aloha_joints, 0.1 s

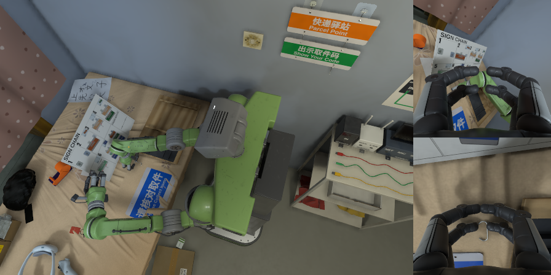R joints -22 45 26 19 146 104 -101, 649 20 -1, 6 -1 -100, -1 -100 1, 0, tips 18 -8 131, 18 4 131, -18 15 130, -18 -15 130. L joints 28 -3 82 54 108 -112 125, 602 208 383, 62 -74 -25, -43 -59 68, 11, tips 18 14 130, 18 -13 131, -18 -13 130, -18 14 131. Torso joints 597. Base. Camera -37 332 1416, 20 -38 -90, -94 -32 -7
[0.495, -0.047, 1.428, 0.936, 1.886, -1.953, 2.188, 0.08, 0.018, 0.014, 0.130, 0.018, -0.013, 0.131, -0.018, -0.013, 0.130, -0.018, 0.014, 0.131, -0.376, 0.779, 0.455, 0.326, 2.542, 1.820, -1.759, 0.00, 0.018, -0.008, 0.131, 0.018, 0.004, 0.131, -0.018, 0.015, 0.130, -0.018, -0.015, 0.130, 0.597, 0.000, 0.000, 0.000]

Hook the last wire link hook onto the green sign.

[0.496, -0.048, 1.429, 0.937, 1.886, -1.954, 2.189, 0.09, 0.018, 0.014, 0.130, 0.018, -0.013, 0.131, -0.018, -0.013, 0.130, -0.018, 0.013, 0.131, -0.377, 0.758, 0.512, 0.329, 2.519, 1.868, -1.783, 0.00, 0.018, -0.006, 0.130, 0.018, 0.000, 0.129, -0.018, 0.012, 0.129, -0.018, -0.011, 0.129, 0.597, 0.000, 0.000, 0.000]
